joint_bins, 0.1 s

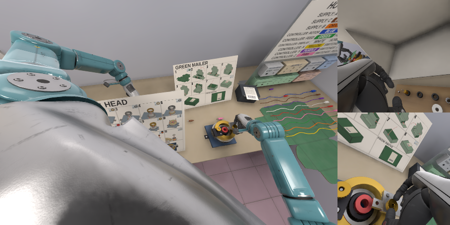R joints 35 17 -47 84 22 -60 21, 517 -78 100, 0 0 -100, 91 40 0, 10, tips 17 29 106, 17 65 108, 6 44 70. L joints 53 82 -91 81 135 -60 -120, 282 460 106, 0 0 -100, 4 100 0, 11, tips 17 -28 107, 18 -66 107, 6 -44 74. Torso joints 432. Base. Head 39 58. Camera 86 43 674, 41 33 -85, 63 -78 0

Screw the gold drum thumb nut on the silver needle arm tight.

138 132 121 117 165 134 82 23 129 130 128 128 125 127 128 128 129 128 128 128 128 128 128 128 31 128 128 128 128 128 128 128 128 128 128 128 128 128 128 128
